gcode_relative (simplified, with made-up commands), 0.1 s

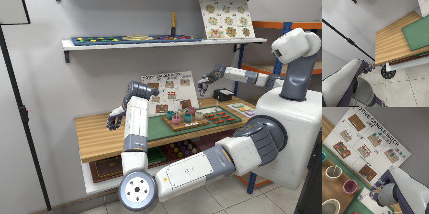R 666 -437 173, 8 -2 -100, 97 -24 8, 0, tips 15 37 124, 16 52 126, 6 43 71, -10 40 63, -22 39 57. L 539 317 236, 0 0 -100, -100 0 0, 96, tips 15 12 123, 21 -106 124, 4 -106 125, -12 -107 122, -28 -104 102. Base. Camera -95 791 675, 63 -68 -39, -73 -68 2

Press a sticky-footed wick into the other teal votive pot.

T1 G91 G1 X-1.5 Y21.5 Z2.1 A0.0 B-0.1 C0.8 S0.0
